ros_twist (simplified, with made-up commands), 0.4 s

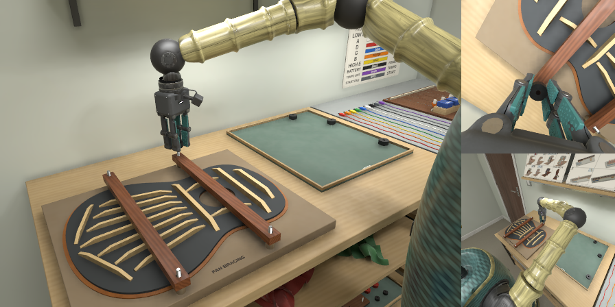R 816 69 103, 0 0 -100, -23 97 0, 27. Base. Camera 63 554 501, 66 -60 -45, -68 -73 -2

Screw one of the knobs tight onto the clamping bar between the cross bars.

twist: {linear: {x: -0.002, y: 0.001, z: -0.021}, angular: {x: 0.00, y: 0.00, z: 0.00}}
gripper: {position: 0.000}
cmd_vel: {linear: {x: 0.000, y: 0.000}, angular: {z: 0.000}}
